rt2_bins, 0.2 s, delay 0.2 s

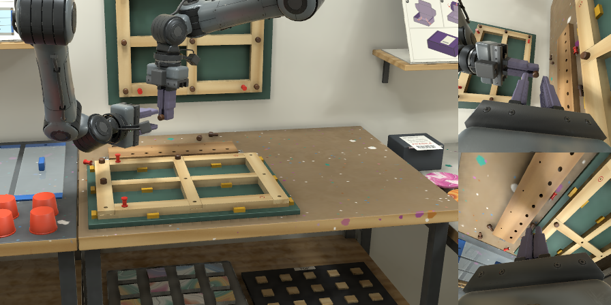R 278 -64 124, -4 7 -100, -87 -49 0, 6. L 247 -10 127, 50 -86 -9, -5 8 -100, 26. Base. Camera -1243 595 608, 83 -46 -33, -48 -88 2

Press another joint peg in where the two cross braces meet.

0 128 128 128 128 128 128 255 130 125 127 128 128 128 183 128 128 128
